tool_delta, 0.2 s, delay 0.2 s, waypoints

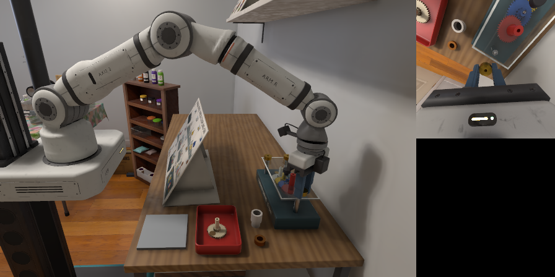R 254 381 545, 0 100 0, 79 0 62, 26. Base. Camera 1324, 0 39 92, 100 -1 0

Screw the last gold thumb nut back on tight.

R521525504500500447474 B500500500
